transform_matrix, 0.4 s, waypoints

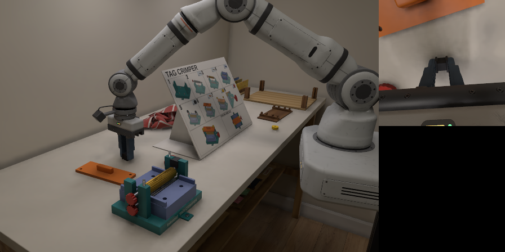R 681 162 20, 0 0 -100, 94 -35 0, 21. Base. Camera 236 951 437, 28 -90 -34, -95 -30 2
matrix: 0.345 0.939 0.001 0.681 0.939 -0.345 0.003 0.162 0.003 0.000 -1.000 0.020; gripper: 0.021
base: 0.000 0.000 0.000

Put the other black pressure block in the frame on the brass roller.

matrix: 0.394 0.919 0.001 0.675 0.919 -0.394 0.003 0.171 0.003 0.000 -1.000 0.045; gripper: 0.000
base: 0.000 0.000 0.001
